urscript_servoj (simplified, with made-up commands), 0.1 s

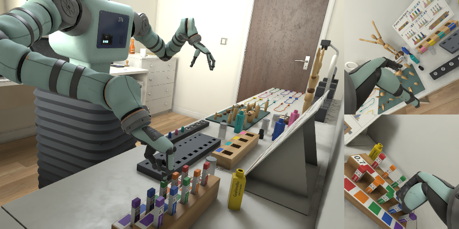R joints 27 71 -37 99 46 -54 72, 531 -412 104, 15 -2 -99, 97 -18 15, 0, tips 18 37 68, 14 42 105, 5 37 62. L joints 6 63 16 143 97 -116 79, 361 330 266, 0 0 -100, -100 0 0, 81, tips 13 10 103, 18 -89 104, 3 -90 105. Torso joints 271. Base. Camera 722 -863 396, -36 89 -29, 91 40 10
right: servoj([0.4698, 1.2384, -0.6391, 1.7332, 0.8114, -0.9355, 1.2539])
right: rq_move(255)
right: set_thumb([0.018, 0.037, 0.068])
right: set_index([0.014, 0.042, 0.105])
right: set_middle([0.005, 0.037, 0.062])
left: servoj([0.1114, 1.0918, 0.2862, 2.4895, 1.6880, -2.0307, 1.3831])
left: rq_move(0)
left: set_thumb([0.013, 0.010, 0.103])
left: set_index([0.018, -0.089, 0.104])
left: set_middle([0.003, -0.090, 0.105])
set_torso([0.271])
set_base([0.000, 0.000, 0.0000])

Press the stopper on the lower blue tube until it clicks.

right: servoj([0.4426, 1.2920, -0.6350, 1.6893, 0.8474, -0.8363, 1.1788])
right: set_thumb([0.019, 0.038, 0.068])
right: set_index([0.014, 0.040, 0.105])
right: set_middle([0.005, 0.037, 0.063])
left: servoj([0.1105, 1.0902, 0.2842, 2.4901, 1.6854, -2.0307, 1.3829])
set_base([0.000, 0.000, -0.0001])
